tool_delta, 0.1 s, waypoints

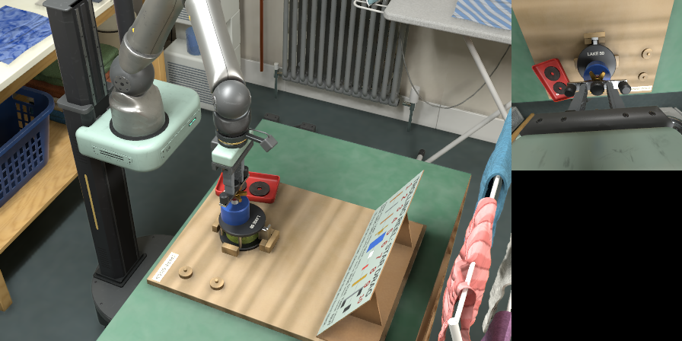R -56 1017 1143, -1 100 0, -41 0 -91, 36. Camera 1190, -1 65 76, 100 1 0

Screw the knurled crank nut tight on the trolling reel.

R500500500500501447500
